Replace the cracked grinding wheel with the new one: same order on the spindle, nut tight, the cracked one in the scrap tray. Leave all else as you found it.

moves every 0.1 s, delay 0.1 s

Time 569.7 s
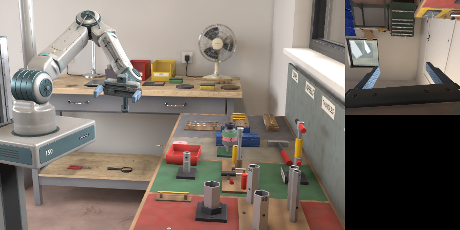C514 R456565561490507401599511491110e416515679

hold
B505500506
B518500521
B535501541
R503501500 B548502557
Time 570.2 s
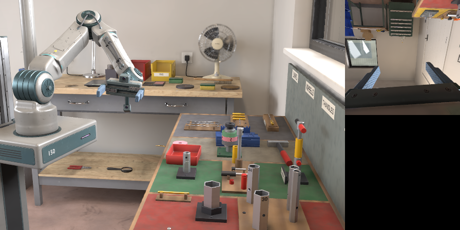C514 R461565563493507400599511494110e417515679

B552503561
B545502553
B531501536
hold
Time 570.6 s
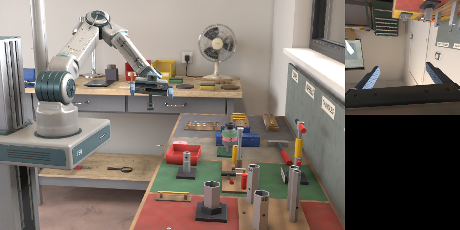C514 R487566572509507401599511509110e424515680

R497499499
hold
hold
hold
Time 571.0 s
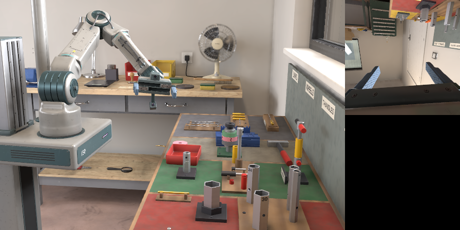C514 R488565573510507401599511511110e426515680

hold
hold
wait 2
R502500500
R509502501501497500500
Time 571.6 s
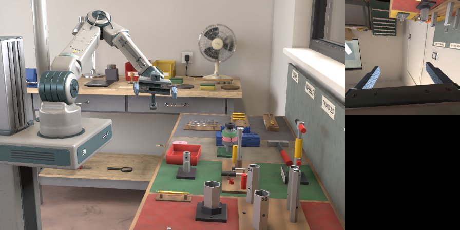C514 R488565573510507401599511510110e426515680

R521504503503494500500
R534507506504489500500
R548510509506485501500
R559513514508482501500e515499494
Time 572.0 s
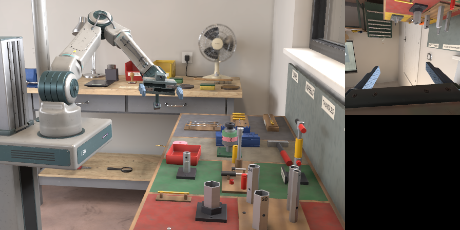C514 R496567574517510402598511518110e428515680

R568515520510479502500e518497491
R576518526511475503500e520499491
R580521534513473505500
R581523541515471506500
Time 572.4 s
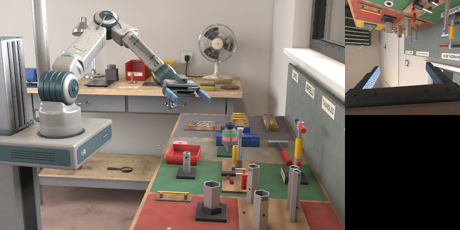C514 R526574583547524415586509550110e437515676

R579524548516470508500e525501488
R572525553517470511500
R564525555517470514500e527500483
R553524555517471517500e527505485
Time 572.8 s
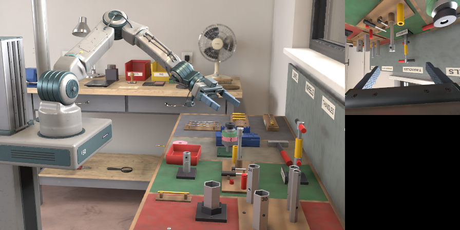C514 R553582599568544442563505578110e445514671

R541521554515473519500e527505484
R528519548514475521500e526502480
R516515540512477523500e526499476
R505511530510480524500e525498475
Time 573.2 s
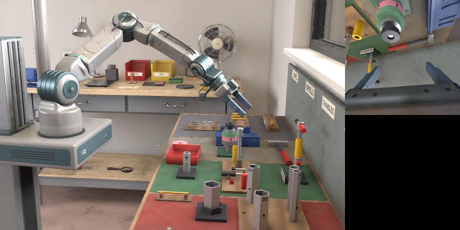C514 R570591620568570480530498595110e456516665

R496507520507483525500e523498475
R489504509505487524500e521499475
R485499500502490524500e519500476
R483495494500492522500e517499477
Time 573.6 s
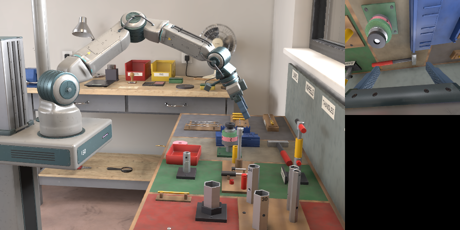C514 R569595628540592503507494600110e466516653

R482492490499494520500e515499479
R483490486499496518500e513501481
R484489485498498516500e511501484
R486490486497499513500e509501487
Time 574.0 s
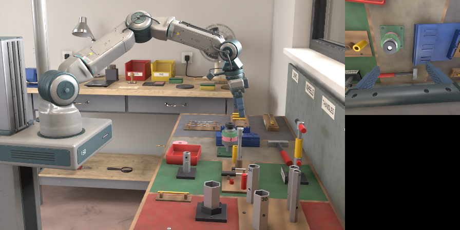C514 R563592625516599504501496600110e470516647

R489491489497499510500e507500490
R492493492498500507500
R496496495499500504500
hold
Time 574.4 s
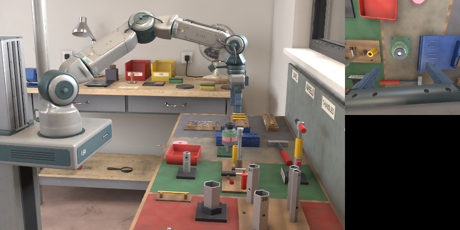C514 R558588620502600500500500600110e473516642

hold
hold
R494513499500500500460
R489525498500500500460
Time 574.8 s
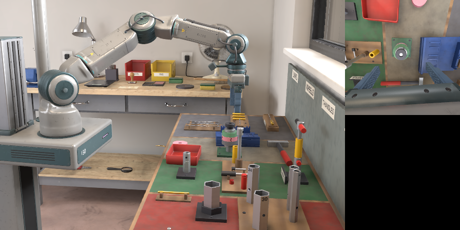C514 R558588620500600500500500600109e474516642

R488532498500500500460
R493530498500500500478
R497528498
R499523499
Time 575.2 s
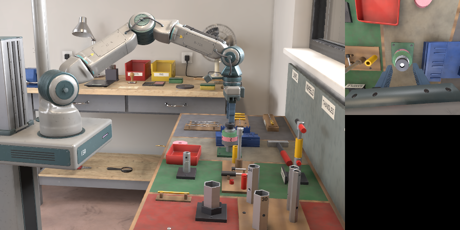C514 R554602619500600500500500600048e474518645

R499513500
hold
hold
R500500500
hold
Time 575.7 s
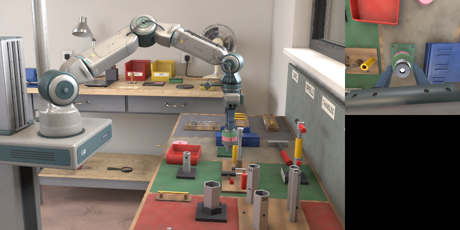C514 R554605619500600500500500600048e474520645

R500500500500500500460
R500500499500500500460
R500500499500500500460
hold
R500500500500494500500
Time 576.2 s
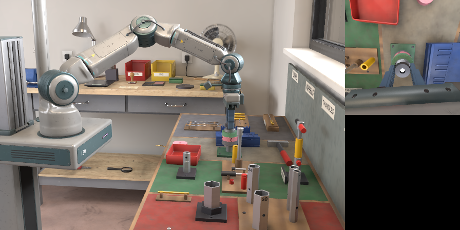C514 R554605619500600500500500600035e474520645

R500500500500484500500
R500500500500469500500
R500500500501455500500
R500500500501446500500e500491488
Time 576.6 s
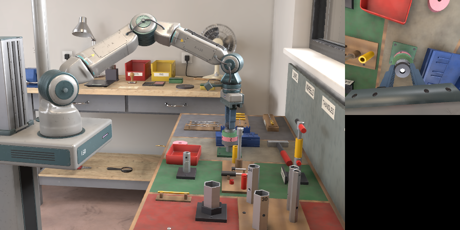C514 R554605619500600500472500596035e474518644

R500500500501443500500
R500500500501443500500
R500500500501443500500
R500500501501443501500
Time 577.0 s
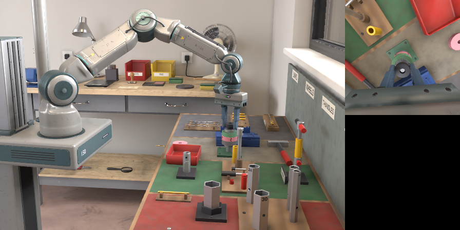C514 R554605618501600500408501540034e474513637

R500500501501443501500
R499500501501443501500
R499500501501443501500e501494486
R499500501501443501500
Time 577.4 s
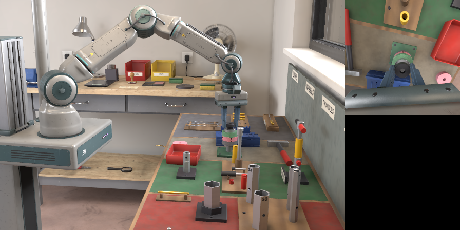C514 R554605618501600500404501472034e474511632

R499500501500443501500
R499500500500443501500
R499500500500443501500
R499500500500443501500
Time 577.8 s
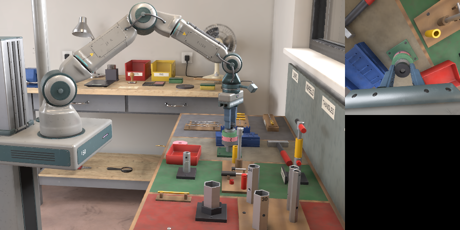C514 R554605619501600500452500412034e475508626

R499500500500443501500
R499500500500443501500
R498500500500443501500e502498487
R498500500500443501500
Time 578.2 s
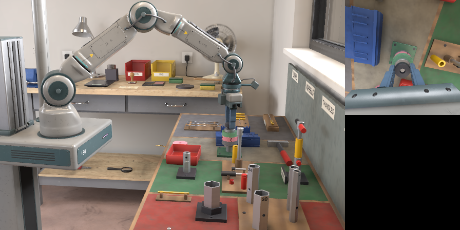C514 R554605619501600500528500404034e475507619

R499500500500443501500
R499500500500443501500
R499500500500443501500
R499500500500443501500
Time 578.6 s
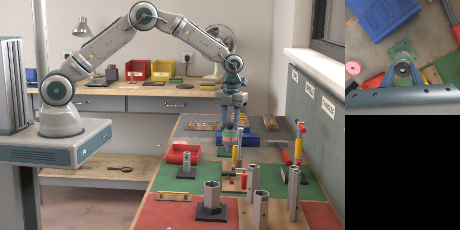C514 R554605619500600500588500453034e476506613

R499500500500444500500
R499500500500444500500
R499500500500443501500
R499500500500443501500e502502487
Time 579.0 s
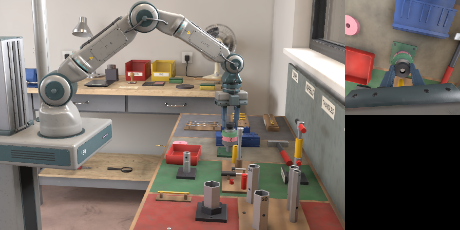C514 R554605619500600500596500528034e476506606

R500500500500443500500
R500500500500443501500
R500500501500443501500
R500500501500443500500
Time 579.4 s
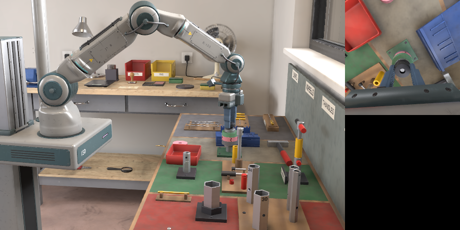C514 R554605618500600500538500592034e477507598

R500500501500443500500
R500500501500455501500e504508481
R500500501500476500500
hold
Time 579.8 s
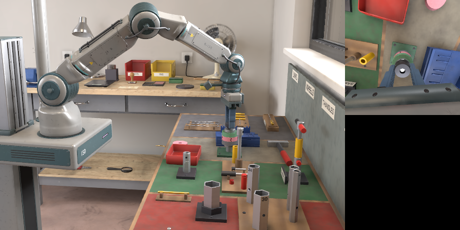C514 R554605618500600500480500598034e478509592

hold
R500500501500500500510
R500500501500500500509
R500500500500504500500
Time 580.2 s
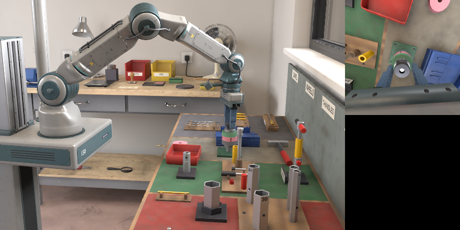C514 R554605619500600500478500598043e478509592

R500500499500523500500
R500500499500544500500
R500500501500556500500
R500499500500559500500
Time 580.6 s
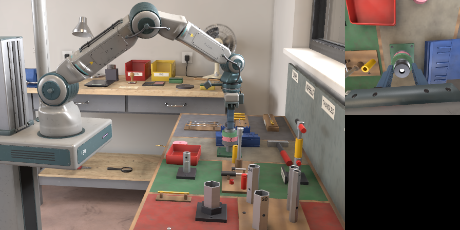C514 R554605619500600500517500598043e478509594

R500499499500559500500
R500500499500559500500
R500500500499559500500
R500500500499559500500
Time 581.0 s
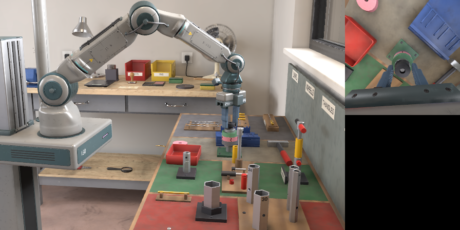C514 R554605619500600501584500555043e477507600

R500500501499558500500
R499500500500558500500
R500500500500558500500
R500500499500559500500
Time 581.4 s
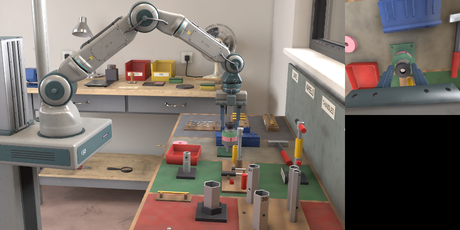C514 R554605619500600500597500477043e476506607

R500500500500559500500
R500500500499559500500e497501520
R500500500499558500500
R500500500500558500500
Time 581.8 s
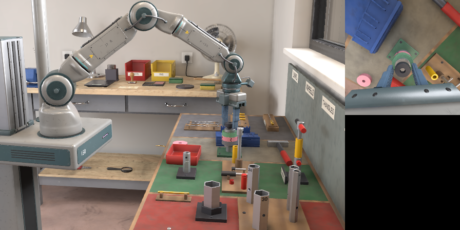C514 R554605619500600500550500413043e476506613

R500500499500558500500
R499500499500559500500
R500500500500559500500
R500500500500559500500
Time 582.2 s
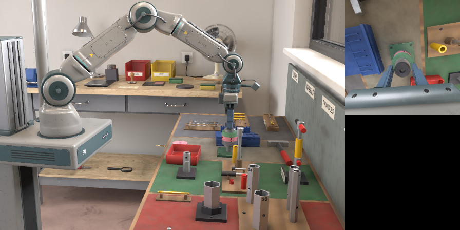C514 R554605619500600500472500404043e475507620

R500499500500558500500e499506520
R500500500499558500500
R500500500499559500500
R500500500500559500500
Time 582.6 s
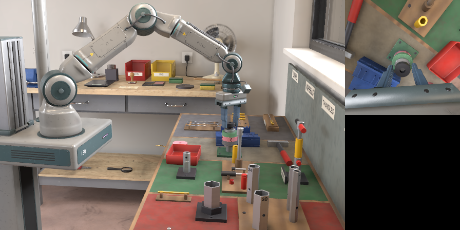C514 R554605619500600500407500464043e474510629

R500499499500559500500
R499500500500558500500
R500500500500558500500
R500500500500558500500
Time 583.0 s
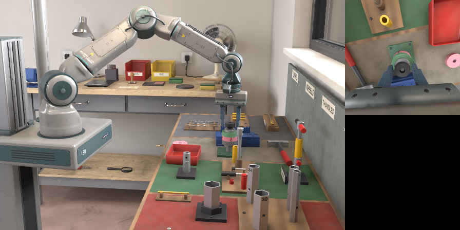C514 R554605619500600500409500543043e474512635

R500500499499559500500
R500500500499559500500
R500500500500559500500
R500500499500555500500e500512515
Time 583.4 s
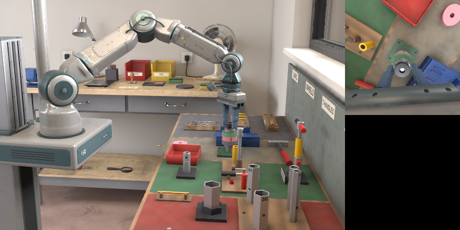C514 R554605619500600500459500591043e474515639

R500500499500536500500
hold
R500500500500502500500
hold
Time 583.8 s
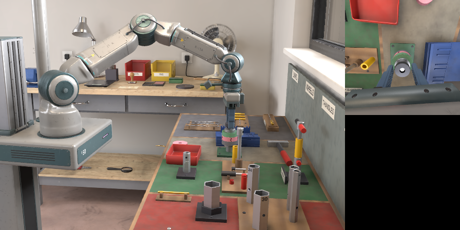C514 R554605619500600500500500600043e474518643

hold
R500500500500500500460
R500500500500500500460
R500500500500500500490
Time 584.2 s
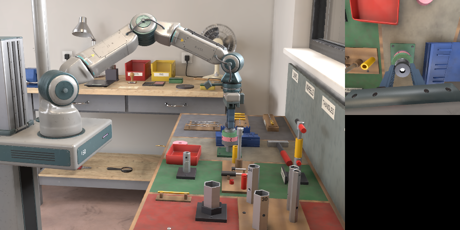C514 R554605619500600500501500600035e474518643

R500500500500500500490
R500500500500488500490
R500500500500466500500
R500500500500449500500
R500500500500442500500
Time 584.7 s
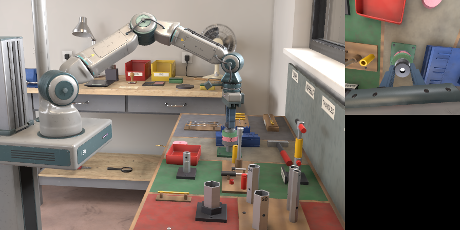C514 R554605619500600500472500596035e474516641

R500500500501441500500
R500500500501441500500
R500500500501442500500
R499500500501442500500e500492487
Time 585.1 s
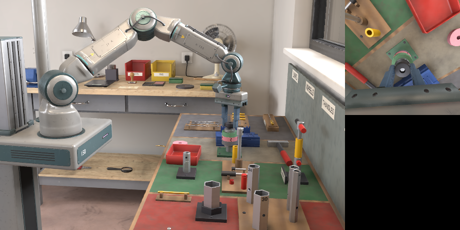C514 R554605619500600500411500546035e474512634

R499500500501441500500
R499500500500441500500
R499500500500441501500
R500500500500441501500
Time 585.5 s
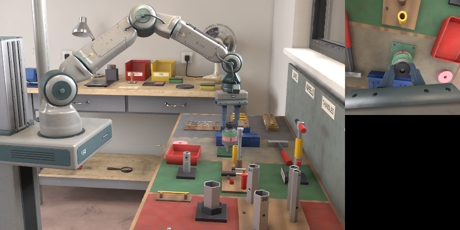C514 R554605619501600500403500477035e474510630

R500500500501441501500
R500500500501442501500
R500500500500442500500
R500500500500441500500
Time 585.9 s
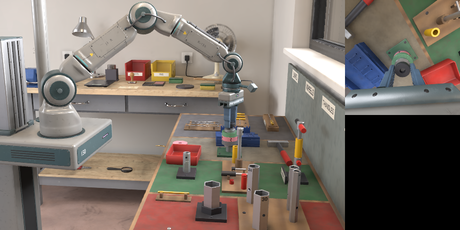C514 R554605619500600500450500413035e475507623

R500500500500441500500
R499500500501441500500
R499500500501441500500e502499486
R499500500500441501500
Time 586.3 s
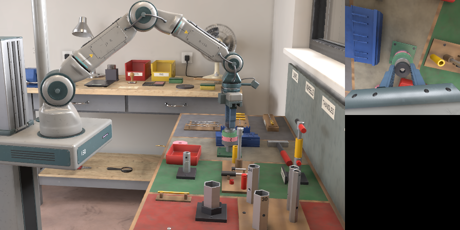C514 R554604619500600500529500404035e475506616

R499500500500442501500
R499500500501442501500
R499500500501441500500
R499500500501441501500
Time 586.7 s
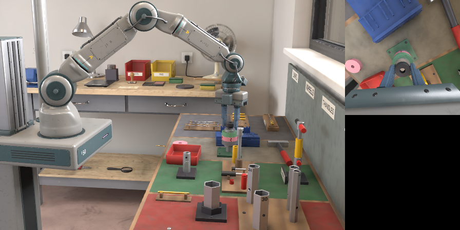C514 R554604618500600500589500455035e476506610

R499500500501441501500
R499500500501442501500
R499500500500442501500
R499500500500441501500
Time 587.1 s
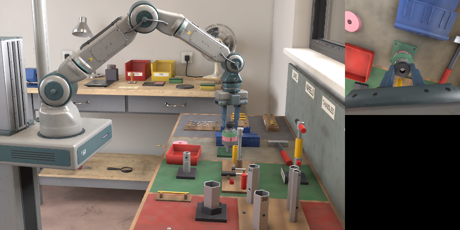C514 R554604618500600500594500534035e476506603

R499500500500441501500
R499500501501441501500
R499500501500441501500
R499501501500441501500
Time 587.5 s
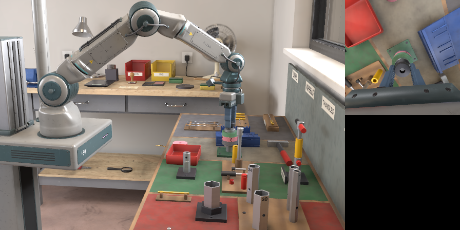C514 R554604618500600500540500592035e477508596

R499500500501454500500
R499500500500475500500
hold
hold
